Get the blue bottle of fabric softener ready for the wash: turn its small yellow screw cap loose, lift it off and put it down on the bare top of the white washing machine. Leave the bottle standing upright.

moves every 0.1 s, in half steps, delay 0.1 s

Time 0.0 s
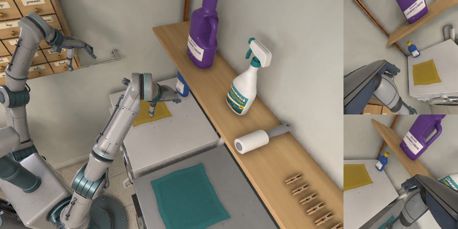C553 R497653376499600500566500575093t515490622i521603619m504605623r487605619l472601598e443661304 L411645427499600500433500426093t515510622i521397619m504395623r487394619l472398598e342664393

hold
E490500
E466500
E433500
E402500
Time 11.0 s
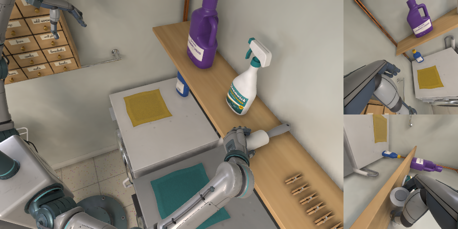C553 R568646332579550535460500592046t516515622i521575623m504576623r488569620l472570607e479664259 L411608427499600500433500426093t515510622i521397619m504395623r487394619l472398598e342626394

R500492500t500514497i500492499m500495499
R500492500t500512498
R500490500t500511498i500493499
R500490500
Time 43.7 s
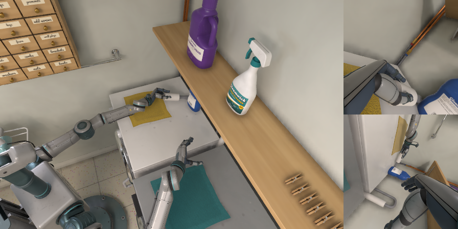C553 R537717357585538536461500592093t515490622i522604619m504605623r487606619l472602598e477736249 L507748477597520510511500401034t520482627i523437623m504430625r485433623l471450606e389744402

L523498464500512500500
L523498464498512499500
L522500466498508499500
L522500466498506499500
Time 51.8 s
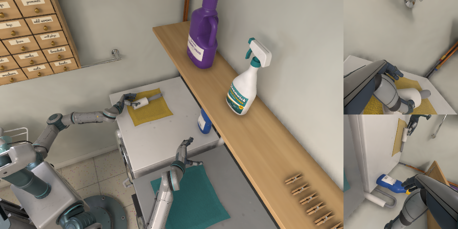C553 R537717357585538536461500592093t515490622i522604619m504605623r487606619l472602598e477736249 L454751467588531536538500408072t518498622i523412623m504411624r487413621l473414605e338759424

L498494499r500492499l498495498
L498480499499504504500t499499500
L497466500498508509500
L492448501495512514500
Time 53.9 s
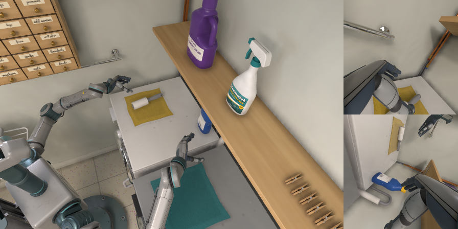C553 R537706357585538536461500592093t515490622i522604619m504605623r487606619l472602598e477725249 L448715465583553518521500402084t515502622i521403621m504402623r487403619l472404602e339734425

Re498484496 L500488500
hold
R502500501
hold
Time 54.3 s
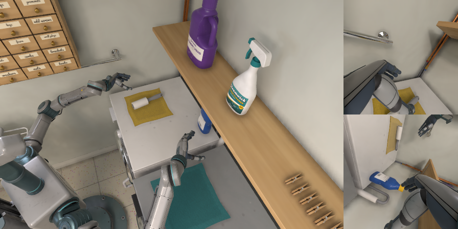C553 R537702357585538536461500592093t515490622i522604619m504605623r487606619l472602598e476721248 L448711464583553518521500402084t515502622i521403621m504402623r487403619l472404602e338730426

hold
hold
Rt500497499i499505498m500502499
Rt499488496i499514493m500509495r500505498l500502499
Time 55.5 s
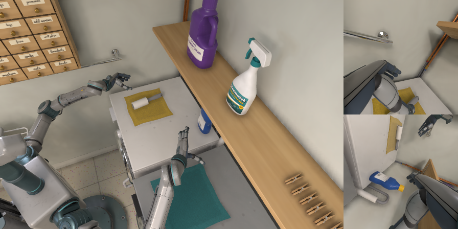C553 R537702357585538536461500592093t516463605i521630599m504632603r487633599l468624577e477721249 L448711465583553518521500402084t515502622i521403621m504402623r487403619l472404602e338730426

R498508517500500497500 L505490483508516507500t500496500i500503501m500504500
R496512526501502496500t499500500 L505484476513524509500l500502501
R495514530 L507482471515530510500l501502501
R494516532501502496500 L506482468515532510500l501501501
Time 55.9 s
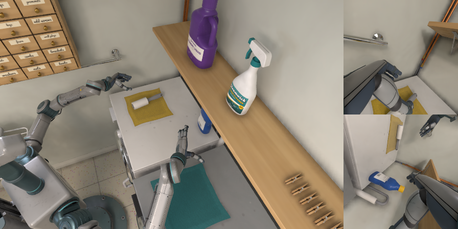C553 R537703361586536536461500592093t515463605i521630599m504632603r487633599l468624577e477720250 L449709461582556512510506401074t515496622i521408622m504407623r487407619l472408603e337729426

R495514533 L509482465515534510500l500499500
R496514531503502497500 L509482465516534512500
R496516531501502496500 L508482467518532510500e493484499
R496518531501502496500 L508482467516532509500e493486499
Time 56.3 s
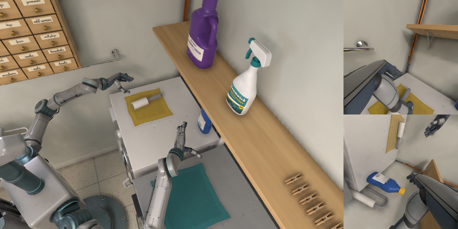C553 R536707368587534535463500593093t515463605i521630599m504632603r487633599l468624577e479719253 L451705453579562498484518403074t515497622i521408622m504407623r487408619l472408603e335728425

R496516531 L508482467515532510500
R495514533501500496500 L511482467515532510500
R496516531501502496500 L511482467516532512500
R496516531503502497500 L511484467516532512500
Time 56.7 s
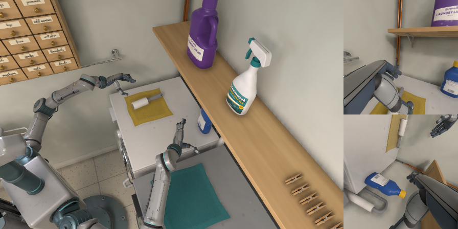C553 R535710375589531534464501593093t515463605i521630599m504632603r487633599l468624577e480718257 L453701445572569488460527413074t515497622i521408622m504407623r487408619l472408603e335725425

R498516530503502497500 L509482465515532510500
R498516530501502496500 L510482464515532510500
R498516530501502496500 L509482465516532512500e517478496
R498516533501500496500 L511484467516532512500
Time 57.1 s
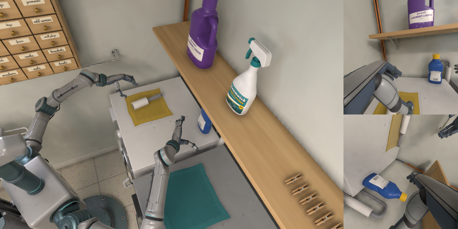C553 R534714381590528533466500594093t515463605i521630599m504632603r487633599l468624577e481717261 L455698437562576480437532429074t515497622i521408622m504407623r487408619l472408603e339722425

R499516531501500496500 L512484465515532510500
R499516531501502496500 L510484464515532510500
R498516530 L510484464515532510500
R498516530503502497500 L510484464516532512500
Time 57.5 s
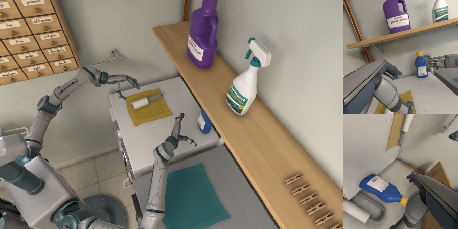C553 R534717389591525532467501594093t515463605i521630599m504632603r487633599l468624577e483716267 L456695429549584476420533451074t515497622i521408622m504407623r487408619l472408603e345718424

R499516531503502497500 L510482464518532510500
R499518531501502496500 L510484464516532509500e546482487
R501516530501502496500 L510484464515532510500e540474482
R502518531501502496500 L512486462515532510500e534462479
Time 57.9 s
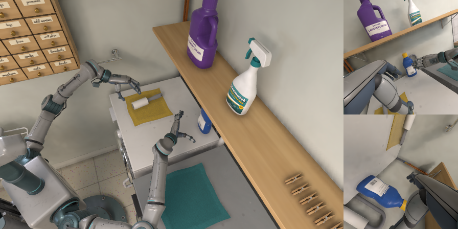C553 R534721396592522531468500595093t515463605i521630599m504632603r487633599l468624577e484717275 L458691420535591477407530480074t515497622i521408622m504407623r487408619l472408603e355711420

R502516531 L512484462516530512500
R502516531501502496500 L512484462516530512500
R502518531 L510486461515532510500
R503518530501502496500 L512488462515532510500
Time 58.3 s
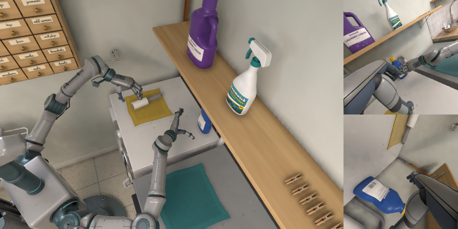C553 R534725403594520529470500595093t515463605i521630599m504632603r487633599l468624577e485718281 L460688412521596481403523507074t515497622i521408622m504407623r487408619l472408603e364704414

R506518529 L512488462516532512500
R506518529503502497500 L510486461516532512500
R507518528501502496500 L510488461518532510500
R512518526501500496500 L512490460516532509500
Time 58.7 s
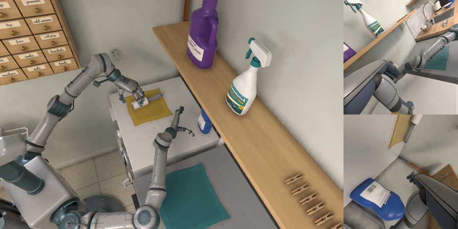C553 R536729410594517528471500596093t515463605i521630599m504632603r487633599l468624577e485720288 L462685404509599489406512533074t515497622i521408622m504407623r487408619l472408603e374696403

R513520525 L512490460515530510500
R514516520501500498500 L510492458512524511500
R514512515 L510496458510516506500
R512508511 L508502464506508502500
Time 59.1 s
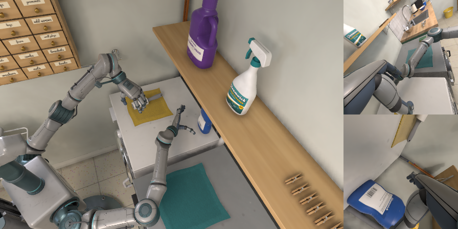C553 R538733414595515528472500596093t515463605i521630599m504632603r487633599l468624577e485721292 L464683396501600498414502551074t515497622i521408622m504407623r487408619l472408603e382690391

R510506506 L505510473
R505504504 L503510487
hold
hold
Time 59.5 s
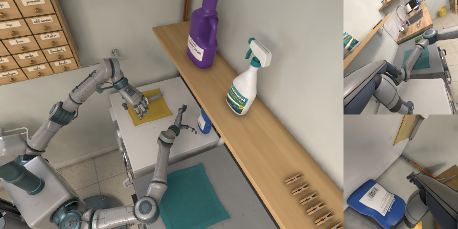C553 R540734416595515528472500596093t515463605i521630599m504632603r487633599l468624577e485722294 L465684390500600501416500554074t515497622i521408622m504407623r487408619l472408603e383691391

hold
R515504510t500504503i500495505m500495505r500495505l501497504
R531506522t500506504i500497502m500498501
R547510525t500504502i500496503m500496503
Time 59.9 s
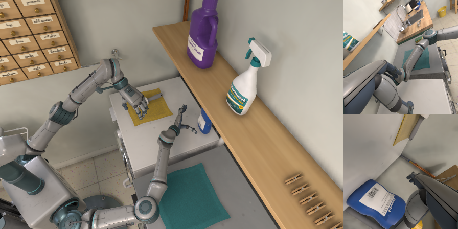C553 R542734417595515528472500596093t515464606i521629600m504631604r487631600l468623578e485722296 L465684390500600500416500554074t515497622i521408622m504407623r487408619l472408603e383691391

R557510526t500508506i500495503m500497502
R562512523t500500499i500499502m500498502
R562510520499500502500t500498499
R555510516
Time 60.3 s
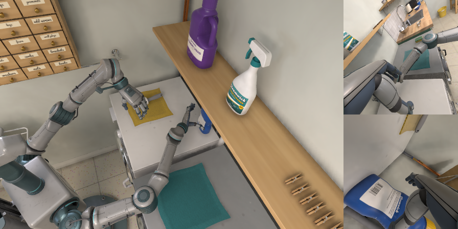C553 R554736422595515528472500596093t515470610i521624604m504627607r487628604l469621581e482722306 L466684390500600500416500554074t515497622i521408622m504407623r487408619l472408603e383691391

R542504513
R529508509
R522502506
R511498502
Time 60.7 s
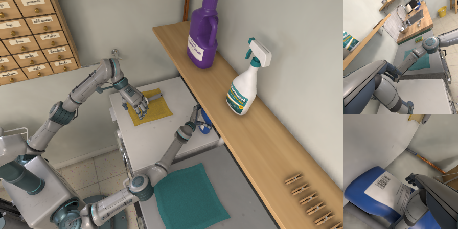C553 R563738425595516528472500596093t515467608i521626604m504627607r487628604l469621581e477721318 L465684390500600500416500554074t515497622i521408622m504407623r487408619l472408603e383691391

hold
hold
R500500500
hold
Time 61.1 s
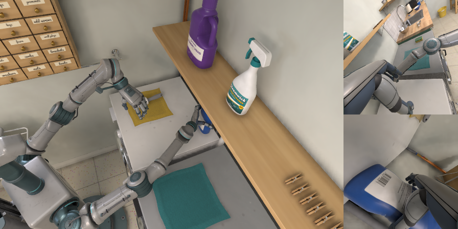C553 R565738426595516528472500596093t515467608i521626604m504627607r487628604l469621581e475720321 L465684390500600500416500554074t515497622i521408622m504407623r487408619l472408603e383691391

hold
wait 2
Rt500505503i500494505m500496504r500495504l501498502
hold
Rt500499499i500494505m500496504r500495504
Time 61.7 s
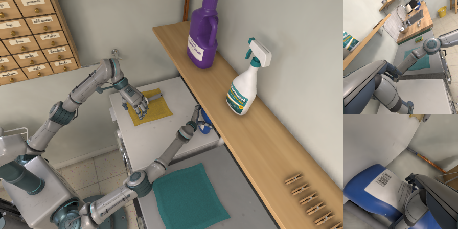C553 R565738426595516528472500596093t515468609i521624605m504626608r487626605l469620581e475720321 L466684390500600500416500554074t515497622i521408622m504407623r487408619l472408603e383691391

Ri500494504m500495504r500495504
Ri500494504m500495504
Ri500494504m500495504r500495503l499504496
Ri500495504m500495504r500495503
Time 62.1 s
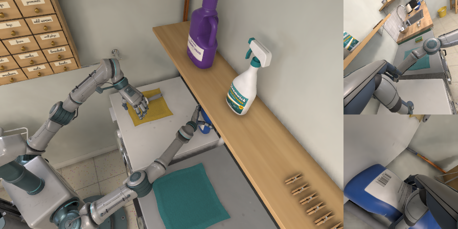C553 R565738426595516528472500596093t515467608i521616611m504619614r487620610l470619583e475720321 L466684390500600500416500554074t515497622i521408622m504407623r487408619l472408603e383691391

Ri500495503m500495503r500496503
Ri500494504m500494504r500497502
Ri500494504m500495503r500501500
Ri500499501m500495503r500502499
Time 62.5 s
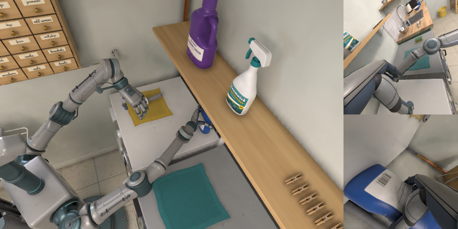C553 R565738426595516528472500596093t515467608i521610616m504613618r487615614l469622579e475720321 L465684390500600500416500554074t515497622i521408622m504407623r487408619l472408603e383691391

Rm500494503
Rm500495502
Ri500499500m500495501
Ri500495502m501500500r500499500
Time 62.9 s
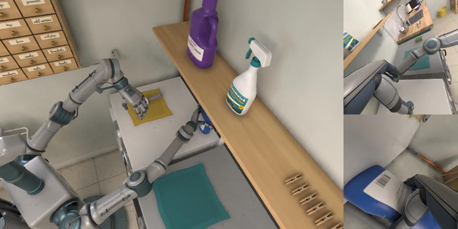C553 R565738426595516528472500596093t515466607i521610617m504606622r487617613l469623579e475720321 L465684390500600500416500554074t515497622i521408622m504407623r487408619l472408603e383691391

Rt500511508i500487505m500496501r500497501l500499501
Rt501524513i500481505m500491501r500496502
Rt501534514i499477505m500487502
Rt501528509i499481503m500491501r500498501l500501499
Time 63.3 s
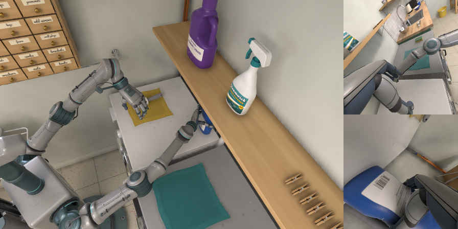C553 R565738426595516528472500596093t516479617i521598621m504599623r487614614l469622580e475720321 L465684390500600500416500554074t515497622i521408622m504407623r487408619l472408603e383691391

Rt501532509i499476503m500487500r500498501l499502498
Rt501531507i499475503m500486500r500498501l500501499
Rt500534504i499472502m500484499l500499501
R501500498501500498500m500486499r500499501
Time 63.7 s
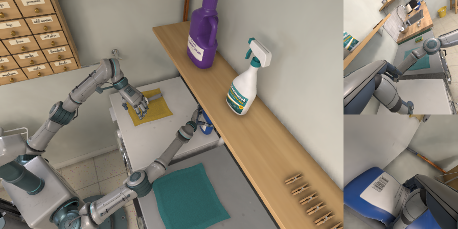C553 R565738426595516528472500596093t515483620i521596621m504595624r487611615l468623578e475720321 L465684390500600500416500554074t515497622i521408622m504407623r487408619l472408603e383691391

R500500500r500499501
Rt500534504i500476501m501489499r500498501l500501498
R500500500
Rm501490500r500498501
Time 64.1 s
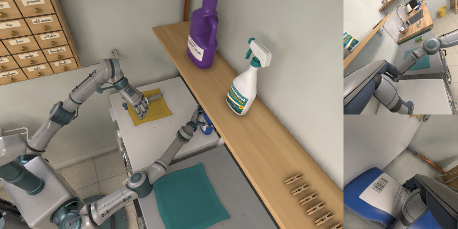C553 R565738425595515528472500596093t515482619i521593622m504593623r487610616l468622579e476721320 L466684390500600500416500554074t515497622i521408622m504407623r487408619l472408603e383691391

hold
R497496500t500532504m500489500
R492488501m500488500r500498501
R486480498
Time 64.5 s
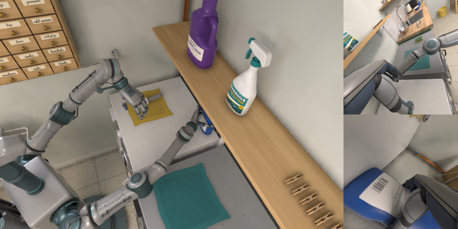C553 R565738425595515528472500596093t515483619i522593622m504594623r488608617l468623578e476721320 L466684390500600500416500554074t515497622i521408622m504407623r487408619l472408603e383691391

R475468492500500500500
R461468484r500490503
R440472477
R427482474
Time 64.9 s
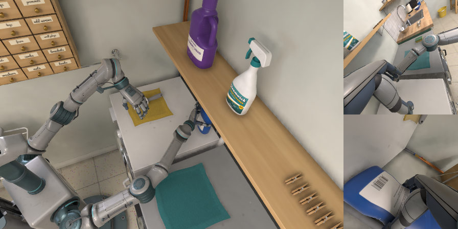C553 R560734424595516528472500596093t520484620i522594622m505594624r488604619l468623578e479719312 L466685390500600500416500554074t515497622i521408622m504407623r487408619l472408603e383691391

R419488471t493531503i498475501m500487500r500497501
R413494469e517512438
R410494469t491531503
R410496469
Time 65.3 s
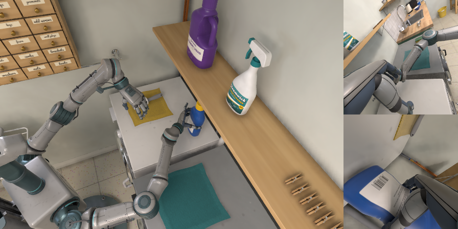C553 R543733418595516528472500596093t521484620i522594622m505594624r487599621l468623578e484721297 L466685390500600500416500554074t515497622i521408622m504407623r487408619l472408603e383691391

R412494470m500486500r501496501
R414496470
R414498470
R412498470500500500500
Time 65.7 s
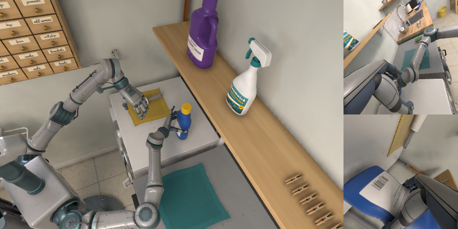C553 R522732410595516528472500596093t520484620i522594622m505594624r488599621l468623578e486721286 L466685390500600500416500554074t515497622i521408622m504407623r487408619l472408603e383691391

R412498470t490532503r501496501
R412498470e501504487
R413498469
R414498470
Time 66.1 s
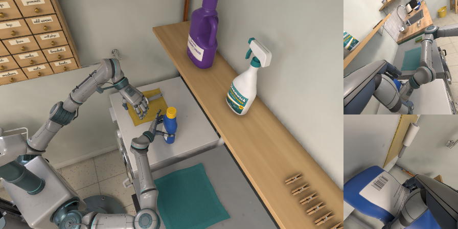C553 R505733404595515528471500596093t519484620i522594622m505594624r488599621l468623578e486722283 L466685390500600500416500554074t515497622i521408622m504407623r487408619l472408603e383691391

R413498472i499475502r501495501
R412498470
R412498470
R417500473e501500520
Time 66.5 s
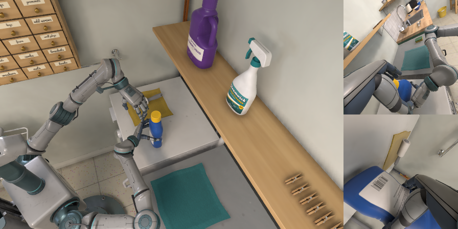C553 R486733398595516528471500596093t519484620i523594622m506593624r489599621l468623578e486721283 L466685390500600500416500554074t515497622i521408622m504407623r487408619l472408603e383691391

R429502478t491532503i498476501m499488499r501495501
R446508482
R461514487 L498500499
R473518492
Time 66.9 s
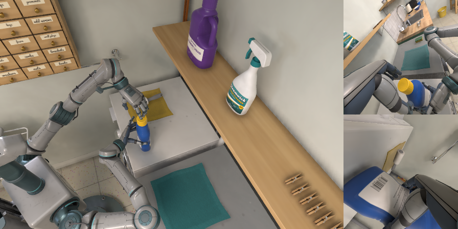C553 R470734392595516528471500596093t518483620i523594622m506593624r489598621l468623577e486721288 L466684390500600500416500554074t515497622i521408622m504407623r487408619l472408603e383691391

R483516495
R490512496t492532503r501494501
R494508498
R496506499
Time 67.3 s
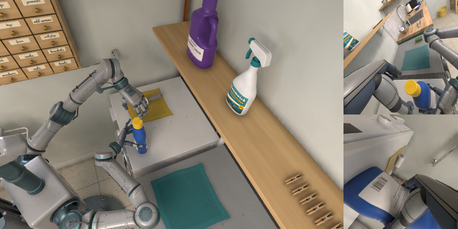C553 R467737391595515528472500596093t518483620i523594622m505593624r489598621l468623577e486722289 L466685390500600500416500554074t515497622i521408622m504407623r487408619l472408603e383691391

R498504499
hold
hold
Rt497532503i498477501r500493501
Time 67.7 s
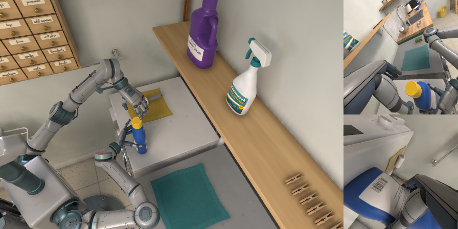C553 R467738391595515528472500596093t515483620i522593622m505593624r489599621l468623577e486722290 L466684390500600500416500554074t515497622i521408622m504407623r487408619l472408603e382691391

L501504498500506500500t500496500i500502500m500501500r500504500l500503501
L505514494500516500500t501483499i499509501m500505500
L508528491500524500500t500493500i500504501m500503500
L507540492500530500500t501481498i500511501m500508500
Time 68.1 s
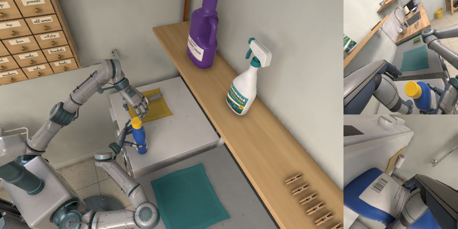C553 R466738391595516528472500596093t515483620i522593622m505593624r488598621l468623578e486722290 L466686389500600500419500559066t515491622i521411623m504409623r487410619l472410604e384691390

L503546497500536500500t499507500i500498500m500501500
L501548498500538500500
Rt499532503r501493501 L501544498500534500500
L500536500500526500500t500505500
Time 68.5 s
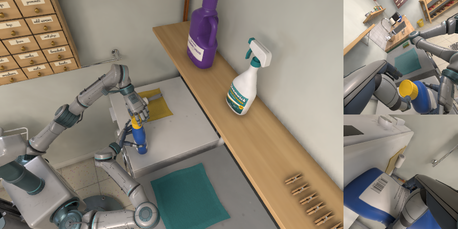C553 R467738391595516528472500596093t515483620i521593622m504593624r488598621l468623577e486722290 L467695388501600500437500578060t515488622i521414623m504413623r487411619l472411604e387696391

L500526500500520500500
L499520502500516500500
L500512500499510502500
hold
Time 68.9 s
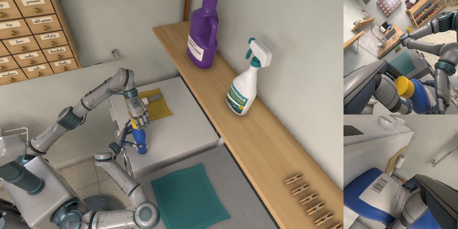C553 R467738391595516528472500596093t515483620i521593622m504593624r488598620l468623577e486722290 L467702388501600500451500587066t515493622i521412623m504412623r487411619l472411604e389699390

hold
hold
L499500502
hold
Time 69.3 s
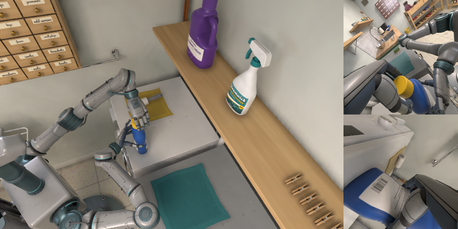C553 R466738391595516528472500596093t515483620i521593622m504593624r488598620l468623577e486722290 L467702388500600499453501588066t515493622i521412623m504412623r487411619l472411604e390699389

L499500502t500496500i500504500m500505500r500505500
L497498500
L496498502i500504500m500505500r500505500
Lt500498500i500504500m500505500r500505500
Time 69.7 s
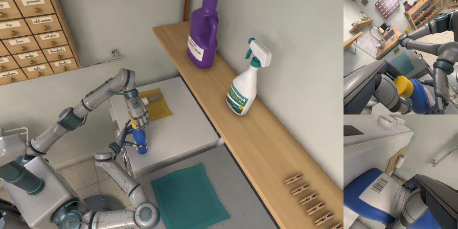C553 R467738391595516528472500596093t515483620i521593622m504593624r488598620l468623577e486722290 L467702388500600500452500588060t515490622i521415623m504416623r487415619l472411604e390699389

Rt500532503r500493501 Lt500498500i500505500m500505500r500505500
Lt500503500m500505500r500505500l500496499
Lt500503500i500504500m499500500r500505500
Li500505500m500499500r500505500
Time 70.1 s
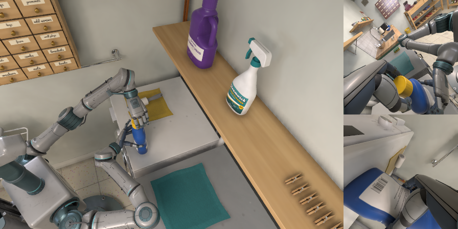C553 R466738391595516528472500596093t515483620i521593622m504593624r487598620l468623577e486722290 L467702388500600500452501588053t515489622i521420623m504421623r487421619l472410604e389699390

Lm500499500r500505500
Lt500491500i500504500m500503500r500502500
Lt501476497i500511499m500508499l500501500
Lt503463490i500519497m500512497l500502501
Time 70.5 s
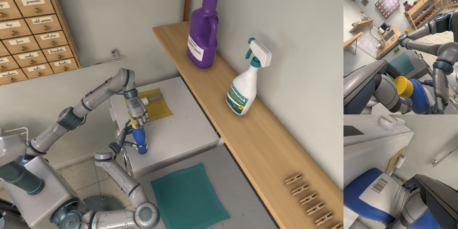C553 R466738391595516528472501596093t515483620i521593622m504593624r487598620l468623577e486722290 L467702388500600499452501588049t515486622i521423623m504422623r487426619l472407603e389699390

Lt503466488i499521496m500511497l500501500
Lt503466487i499526494m501515496r500502500l500499500
Lt503465486i499527494m501516496r500505500l500501500
Ll500502501
